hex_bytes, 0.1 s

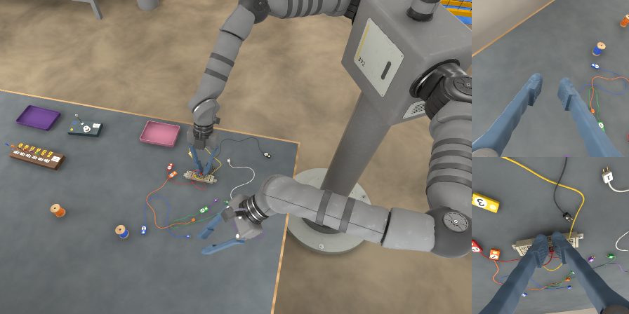R -134 988 592, -9 93 -36, 97 0 -24, 6. L -92 830 278, -73 64 -24, -31 0 95, 25. Camera 1016, -1 84 55, 100 2 0

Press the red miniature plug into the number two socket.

8087FD80F800800800F76800800800800800800CCB
